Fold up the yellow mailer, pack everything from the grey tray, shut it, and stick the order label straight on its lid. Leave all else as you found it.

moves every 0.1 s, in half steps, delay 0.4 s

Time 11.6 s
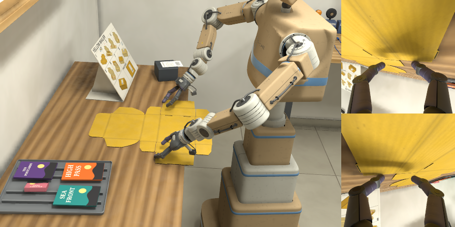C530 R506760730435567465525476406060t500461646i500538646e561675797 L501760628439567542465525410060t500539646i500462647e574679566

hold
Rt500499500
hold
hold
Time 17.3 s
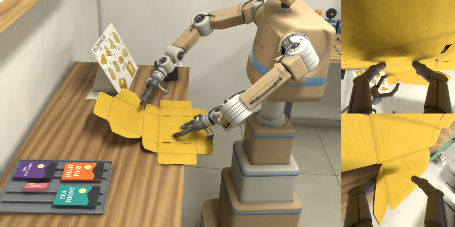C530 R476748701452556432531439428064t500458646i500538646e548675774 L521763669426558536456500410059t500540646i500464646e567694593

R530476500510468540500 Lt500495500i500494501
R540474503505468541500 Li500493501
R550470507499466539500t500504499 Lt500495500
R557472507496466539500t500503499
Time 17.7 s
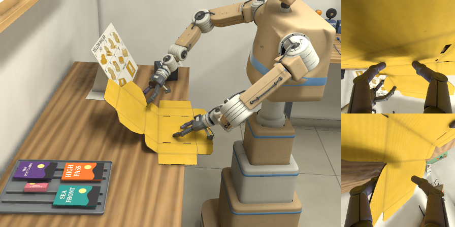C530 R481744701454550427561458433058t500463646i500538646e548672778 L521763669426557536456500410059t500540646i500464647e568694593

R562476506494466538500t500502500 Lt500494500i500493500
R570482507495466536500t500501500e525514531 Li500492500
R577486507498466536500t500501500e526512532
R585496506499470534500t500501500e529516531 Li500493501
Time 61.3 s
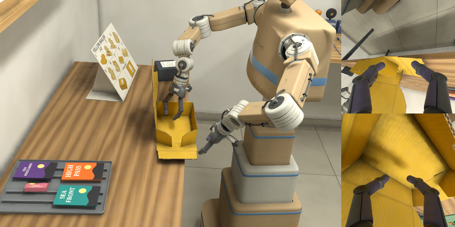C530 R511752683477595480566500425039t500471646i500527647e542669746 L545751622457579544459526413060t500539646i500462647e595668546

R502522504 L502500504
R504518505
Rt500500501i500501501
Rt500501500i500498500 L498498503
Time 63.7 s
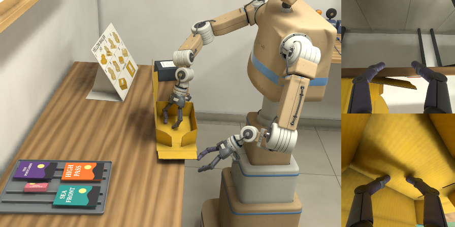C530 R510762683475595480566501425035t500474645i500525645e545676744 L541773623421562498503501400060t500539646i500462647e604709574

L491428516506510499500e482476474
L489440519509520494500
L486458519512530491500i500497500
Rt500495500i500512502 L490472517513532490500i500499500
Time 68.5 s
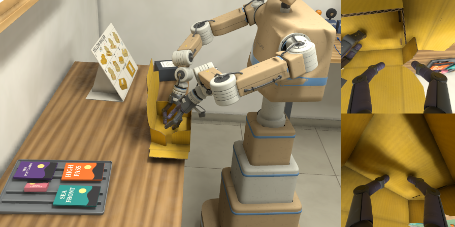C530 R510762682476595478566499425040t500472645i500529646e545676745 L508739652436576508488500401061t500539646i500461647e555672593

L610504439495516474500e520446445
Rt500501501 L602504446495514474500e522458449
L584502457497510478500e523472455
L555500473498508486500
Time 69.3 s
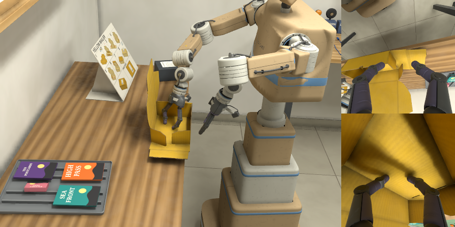C530 R510762682476595478566499425040t500472646i500528647e545676745 L545734632461591515470502405061t500539646i500461647e558648576

R507520510 L508520516506510512500
R506520509 L515542531512520524500
L514540528511518526500
L512528521510512520500
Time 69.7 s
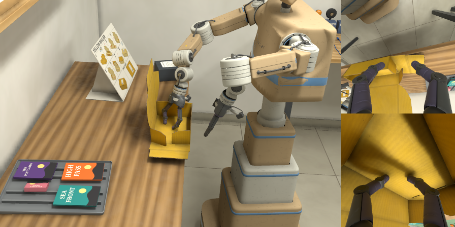C530 R510762682476595478566499425040t500471646i500528647e545676745 L548735630464592514469502405061t500539646i500461647e559647574

R506520509i500495500 L510524520508512516500
L510520520508512516500
L507518518507510518500
L503520512507510518500
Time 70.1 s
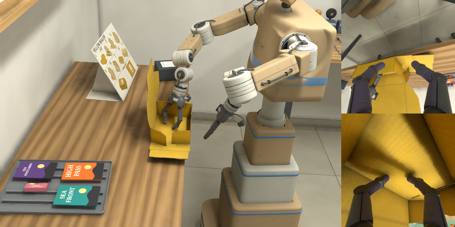C530 R510762682476595478566500425040t500471646i500528647e545676744 L550741634455586524459504409061t500539646i500461647e565661568

L501536516511514523500
Rt500502500 L501556523513518532500
L498566516509512529500
L496564512504506515500
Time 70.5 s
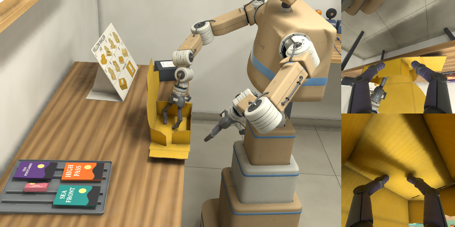C530 R510762681476595479566500425040t500471646i500528646e545676744 L552747639449580532451504413061t500539646i500461647e585679557

L488562513
L482556511
L468536509
Rt500503501 L454510506
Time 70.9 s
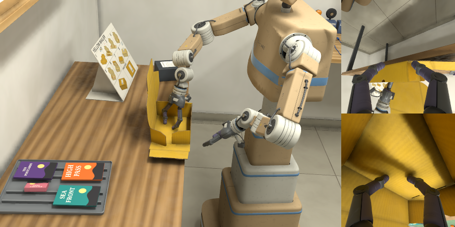C530 R510762681476595478566500425040t500471646i500528646e545676744 L552758643441569542442501418061t500539646i500461647e600693558

L456484502
L473464500
Ri500495500 L489450502
L495442506
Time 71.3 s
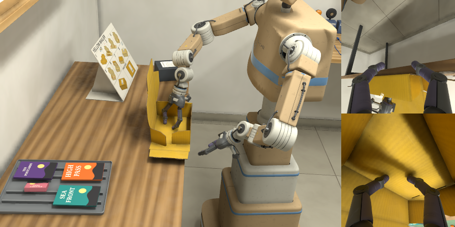C530 R510762681476595478566500425040t500471646i500528646e545676744 L547770645440567544441500419061t500539646i500461647e599698563

Rt500502500 L498442516
L498444526e480488500
L499454534e473496510
L499464542501502498500
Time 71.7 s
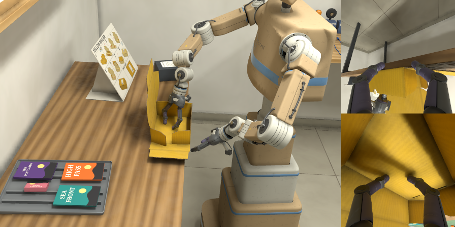C530 R510762682476595479566500425040t500472646i500528647e545676744 L541764645440567544441500419061t500539646i500461647e595695562

L499474532505506494500
L500482513511514486500
L501490496513518480500
L500492493514520478500t500498500
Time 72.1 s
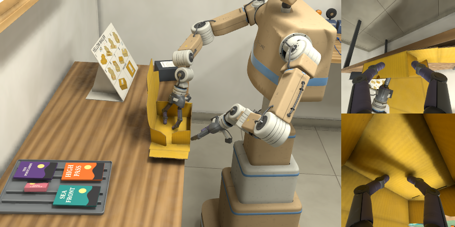C530 R510762682476595479566500425040t500472646i500528646e545676744 L540753650440567544441500419061t500539646i500461647e591693562

Rt500502500i500495501 L502494494514520478500
L502492494514520478500
L501490496515516476500t500497500
L498490496516512475500
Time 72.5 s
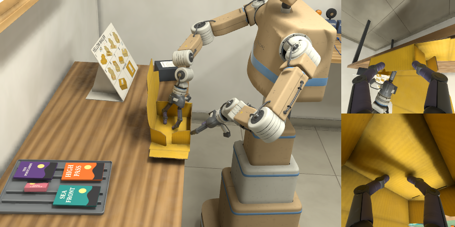C530 R510762682476595479566500425040t500472646i500528646e545676744 L540749653450569552436510424062t500540646i500462647e586687560

L497490498518510476500
L495490496518508476500
L490492500516498482500
L482494504510486490500t500498499
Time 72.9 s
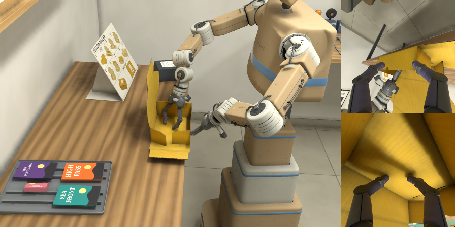C530 R510762682476595479566500425040t500471646i500528646e545676744 L541747651468569565430529435062t500541646i500462647e583680558

L474496508504476498500
L464496511502470501500
L462494511500470503500t500502500
Ri500500501 L463494510500470503500
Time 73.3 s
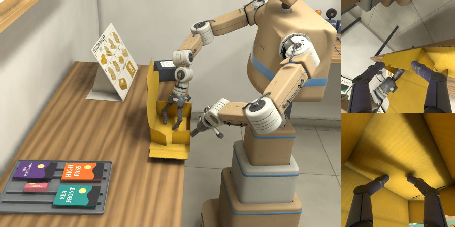C530 R510762682476595479566500425040t500471646i500528647e545676744 L539746650481564574436549441060t500538646i500462647e583678557

Ri500502501 L457494511499472504500t500503501
Rt500505500i500504502 L446496510495476506500
Ri500507502 L438498509493482510500e474506525
Rt500509499i500509502 L436498510493484510500t500502502e471504529
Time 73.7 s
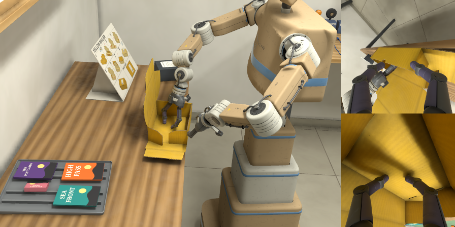C530 R509762682475595479566501425036t500470646i500523646e545676744 L534746651469564570448550431058t500536645i500462647e583680558

Rt500511498i500511502 L447500511488484509500
Rt500512498i500513502 L469502512481484509500t500501501
Rt500512498i500514503 L480504513477484508500
Rt500511499i500515504 L480506513475484507500
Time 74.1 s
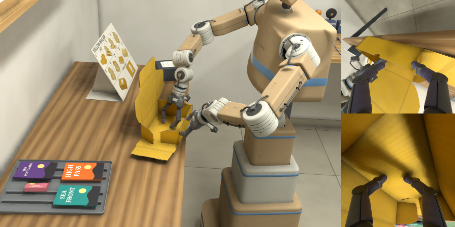C530 R508762683474595480566503425037t500466647i500520645e545676744 L524746652456566561460547421060t500538645i500462647e580683562

Ri500515504 L480506510474484505500
Ri500517503 L481504509474484505500
Ri500517504 L479504505474486505500
Ri500518504 L476504499474486505500
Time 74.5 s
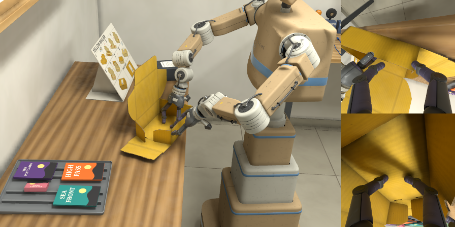C530 R509762683474595480566503425035t500470646i500522645e545675744 L517747653446570547469535412061t500539646i500462647e575684568

Rt500502500i500518504 L474504495475486504500t500500501
Rt500500501 L472504494476488505500t500501500
Rt500499501i500518504 L481500496482492504500
Rt500498501i500519504
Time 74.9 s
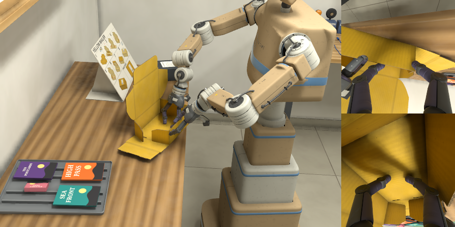C530 R509762683475595480566501425031t500476645i500524645e545675744 L513749654440575526479517404061t500539646i500461647e568686579

Rt500496501
Rt500495501i500519503 Lt500498500
Rt500494501i500520503 L502498501
Rt500493501
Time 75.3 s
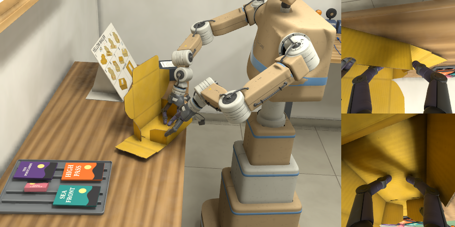C530 R509762682476595479566500425032t500477645i500526646e545675744 L508750653436577508488501401062t500540646i500461647e564688590

Rt500492502i500522504 Lt500500499i500505500
Rt500491502 L504494505
Rt500491502i500523504 L507498508i500505500
Rt500491502i500524504 L507512508i500505500
Rt500491502 L505526504t500499501i500505500
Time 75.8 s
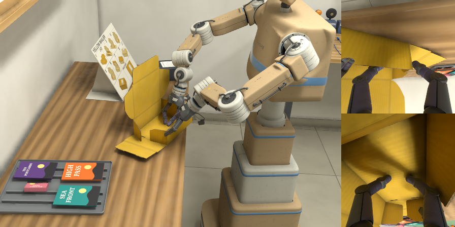C530 R509762682476595479566500425032t500476645i500525645e545676744 L508750652436577508488500401062t500540646i500462647e564688590

Ri500524503 L503530500t500499501i500505500
Rt500493502 L502530497i500505500
L505524494t500500499i500506500
L506520492
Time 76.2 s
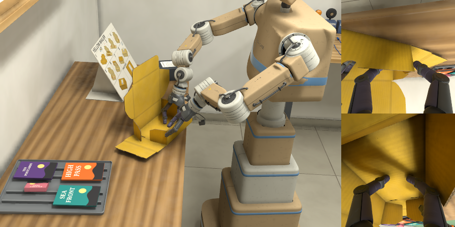C530 R509762682476595478566500425038t500472645i500527646e545676744 L509752653436576508488500401059t500543646i500467647e564688591

L504514491t500500499
L507514488i500506500
Rt500494502i500520503 L508512486496502502500t500500501
Ri500519503 L509512484
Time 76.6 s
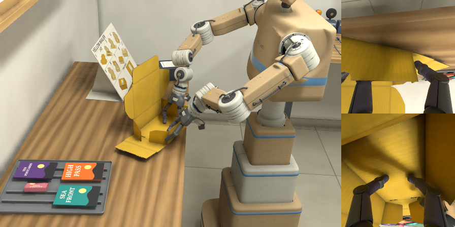C530 R509762682476595478566500425042t500471646i500529646e545676744 L509756653436577508489501401058t500545646i500470647e564688590

Rt500494502 L509512482e495490494
Ri500518503 Li500506500
Lt500491499i500514496
Ri500517503 L510512487t500477496i500533488
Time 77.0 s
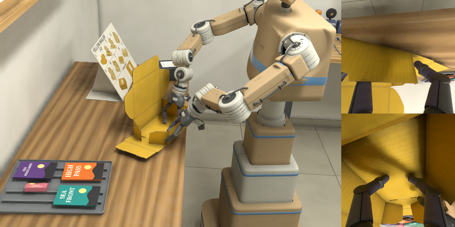C530 R509762682476595478566500425042t500472646i500530647e545676744 L509757653437577508490503401059t500545646i500470647e565689590

Ri500516503 L510510487t500466491i500547477
Rt500493501 L511506488t500468491i500542479
Ri500515503 L514504491t500467489i500532484
L515500496t500469488i500520493
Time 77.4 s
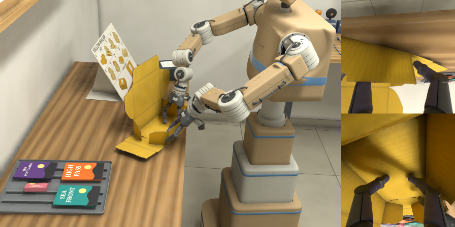C530 R509762682476595478566500425042t500472646i500530647e545676744 L509757652438578508491503400054t500541646i500471646e564688590

Ri500512502 L514496501t500473489i500513499
L513494500t500472489i500514497
Ri500510502 L513494500t500471487i500515494
Ri500509502 L513494500t500468484i500518491
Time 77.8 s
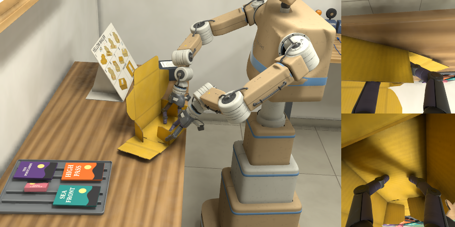C530 R510762682477595478567499426045t500471646i500533647e545676744 L508757650438578506492502400001t500525643i500508630e565688589

Ri500507503
Ri500506503
Ri500505503
Ri500505503 Lt500467483i500518488
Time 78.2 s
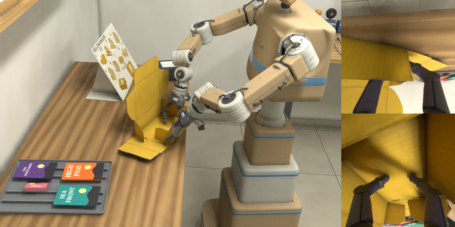C530 R510762682477595478567499426045t500472646i500533647e545676745 L508756649438578506492501400000t500524646i500510633e565688589

Ri500504502
Ri500503502
hold
Rt500495501i500502502 L510494503500510507500
Ri500501502 L512494504500510510500
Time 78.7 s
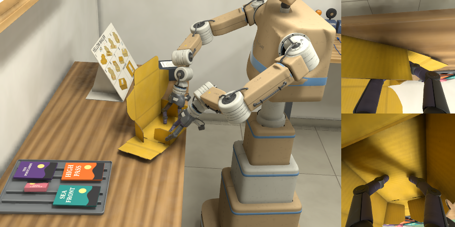C530 R510762682477595478567499426045t500471646i500532647e545676745 L509756649438578505492501400000t500524646i500510634e565688589

Ri500500502 L512492504499508512500i500519486
hold
Rt500496502i500499502 L512492504
Ri500498502
Ri500497502 L509492504
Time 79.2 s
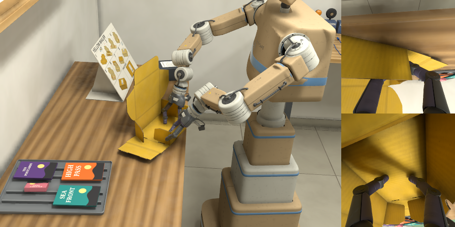C530 R510762682477595478567499426045t500470646i500532647e545676744 L509756649436577505492501400000t500524646i500510635e565688588

Rt500496501i500496501
Rt500497501 L509492504500512507500t500481493i500512492
Ri500495501 L508496506499512502500t500498499i500501499
Ri500494501 L507498508497510498500t500502500i500498500
L507502508496510495500t500504500i500496501
Ri500493500 L505506506498508493500t500502500
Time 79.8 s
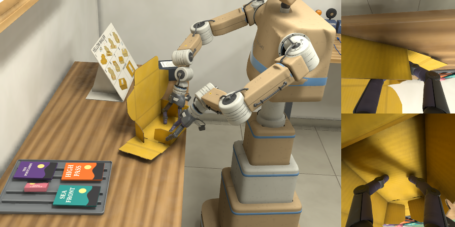C530 R510762682477595478567499426045t500470647i500532647e545676744 L509756649436577505493501400000t500524646i500510635e565688588

Rt500498500i500493500 L505508506499506492500
Rt500499500i500492500 L505508506497504490500i500497501
L505508506497502490500
Ri500492500 L505508506499502492500i500498501
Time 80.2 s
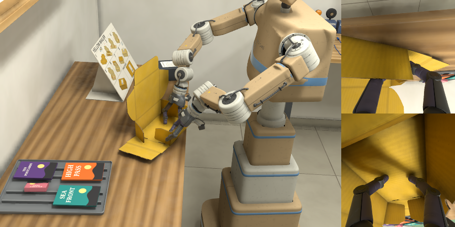C530 R510762682477595478567499426045t500470647i500531647e545676744 L509756649440580506490500400004t500529646i500508635e564688590

Rt500501501i500491500 Lt500497499
Lt500496499
Lt500495499
Rt500502500i500490499 Lt500495499
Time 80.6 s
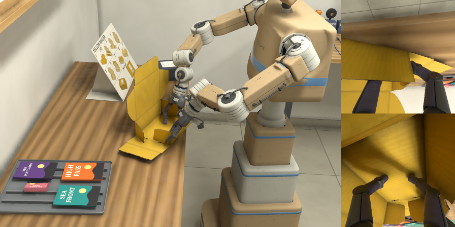C530 R510762681477595478567499426045t500469646i500531647e545676744 L509757650446584506489500401008t500531647i500506635e564688592

Ri500489499 Lt500494499
hold
Rt500502500 Lt500499500i500487511
Ri500488499 L504502501
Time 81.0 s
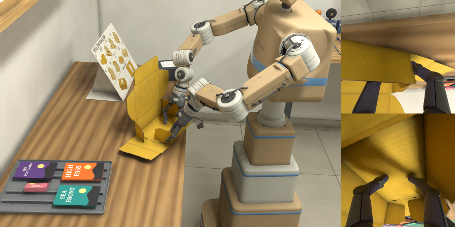C530 R510762681477595478567499426044t500470646i500531647e545676744 L509758650448585507489501401009t500531646i500505636e563688593

Rt500503501 Li500490508
L506500499i500497502
Ri500487499 L506500499t500487497i500514493
Rt500502500 L504502498t500474491i500529481
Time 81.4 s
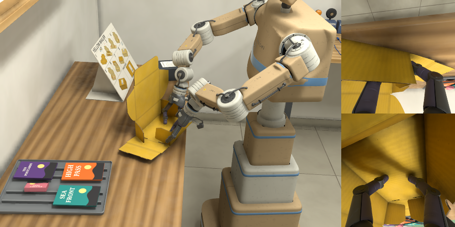C530 R510762681477595478567499426044t500470646i500530647e545676744 L509758650448585507489501401011t500530646i500503638e563688593

Lt500465484i500539469
Ri500495499 L507500498t500470486i500528477
Ri500496500 Lt500469486i500524482
Ri500497500 L509496502499502504500
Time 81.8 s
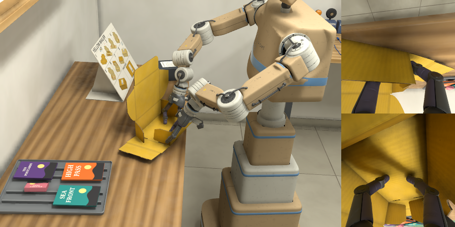C530 R510762682476595479567500425036t500472646i500525646e545676744 L509758650448585507489501401019t500530646i500495645e563688592

R505518506t500500501i500499500 L510494503500502507500t500470486
Ri500500501 L510492503
Rt500499501i500500501 L509490504502504507500
Ri500501501 L506488505503504510500
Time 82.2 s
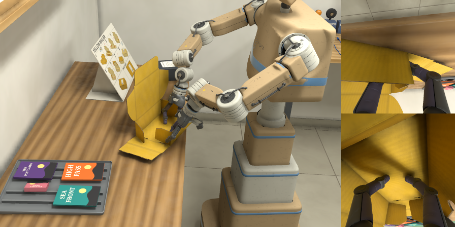C530 R510762682476595479566501425033t500473646i500523646e545676744 L509758649448585506489500401000t500523645i500508638e563688592

Rt500497502i500502502 L506486505
Ri500503502 L506484505500506510500
Rt500496502i500504502 L506484505
Ri500504502 L506484505501506508500
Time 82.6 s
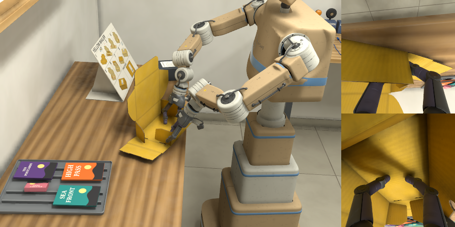C530 R510762682476595479567501425033t500474645i500523645e545676744 L509758649446584505490500400000t500523645i500509639e564689592

Rt500495502i500505503
Rt500494502i500506503
hold
Rt500493502i500507503 L504486505500506513500t500475489i500518487
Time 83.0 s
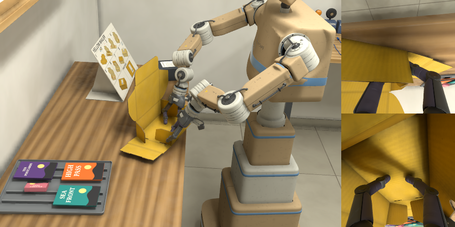C530 R510762682476595479567501426033t500474646i500524645e545676744 L509758649444583505491500400000t500523645i500509639e565689591

Ri500508503 L505486504502506524500t500480492i500512493
Rt500492502i500509503 L508488503504506535500t500483494i500508496
Ri500510503 L512492501505506541500t500486495i500506497
Rt500491502i500511503 L517498497505506541500t500489496i500504498
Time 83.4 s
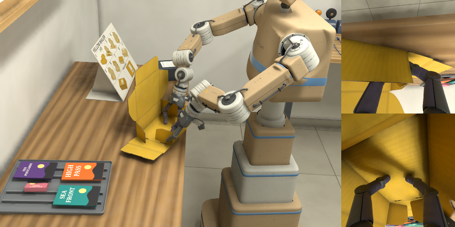C530 R510762682476595479567501426033t500474646i500524646e545676744 L509757649442581505491500400000t500523645i500509639e565689590

L515502493502506534500t500490497i500503498
Rt500490502i500511503 L512512494498506526500t500490497i500507497
Rt500489502 L511524496497506520500i500508497
L514536495495508514500t500492498i500508497
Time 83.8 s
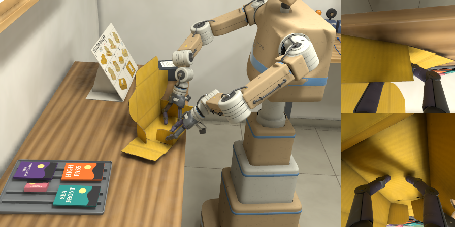C530 R510762682476595479567500426034t500475645i500526646e545676744 L509755649424565508491502400000t500522645i500507641e562683587

Rt500488502 L514548495494508511500
Ri500510503 L516556495492508511500
R501500498500500500500 L494500501500500503500
Rt500488503
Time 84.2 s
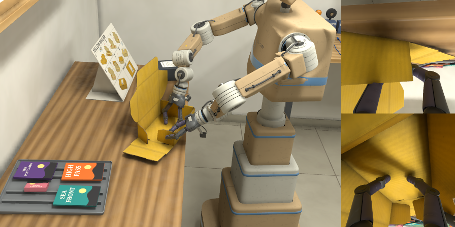C530 R510762682476595478567500426037t500474645i500527646e545676744 L508755648418557509492504400000t500520644i500505642e559679591

R502510497t500489503i500499500 L460470537497514525500i500512495
Rt500500501i500497499 L465468537t500492497i500509496
Rt500507499 Lt500489496
Rt500509498i500502500 Li500507497
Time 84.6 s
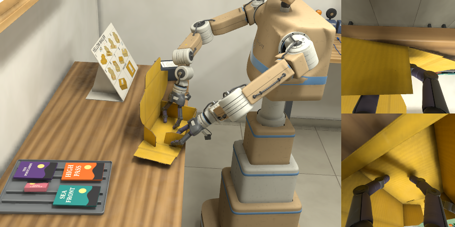C530 R510761681476595478567500426052t500466647i500534648e545675744 L513759643425566506497506400000t500519645i500504643e564683583

Rt500510498
Rt500508498i500502501 L500498503
L502506501
Rt500504499 L503510502
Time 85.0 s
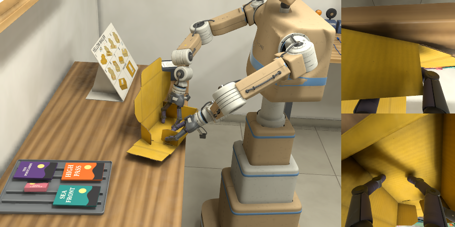C530 R509761681476594478567499426047t500465647i500529646e545675744 L508755648419558509492504400000t500521645i500505643e560680589

Rt500500501i500504502 L503504502499500502500
Rt500498501
Rt500497501
Rt500496501i500505502
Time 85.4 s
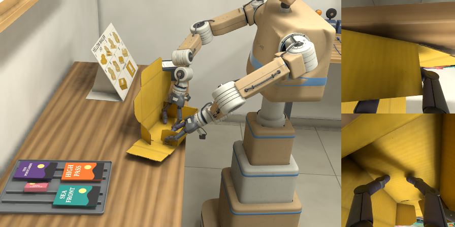C530 R509761681476595478567499426036t500474645i500527646e545675745 L508757648419558509492504400000t500520645i500505643e559680590

R503504502 L503498502498500499500t500494498i500504498
R503510502t500496501 L505498504496502492500t500499500i500501500
R503514502i500506501 L504496505495504486500t500502500i500498500
L502494507496504482500t500504500i500496500
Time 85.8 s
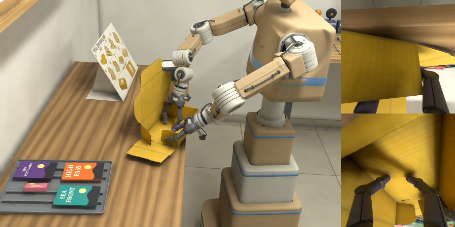C530 R510762681476595478567499426036t500474646i500526646e545676745 L508757648419558509492504400000t500520645i500505644e559680591

Rt500496501 L501496506494504481500t500509500i500485501
Ri500507502 L501498506494504481500t500509500i500478502
L499498504494502481500t500508500i500480502
Rt500495501 L501498506494502481500t500505500i500487502
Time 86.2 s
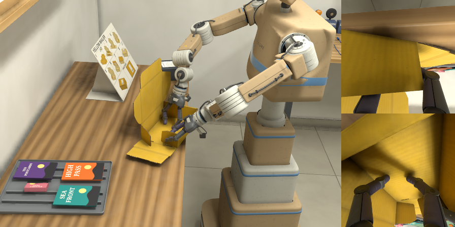C530 R510762681476594478567500426037t500473646i500527646e545676744 L509757649425565510490503401004t500524646i500503644e563683586

Ri500507502 L501498506494504481500t500503500
Ri500508502 L501498506494504481500i500497501
Rt500494501 L503498502495502484500t500499500
Rt500494502
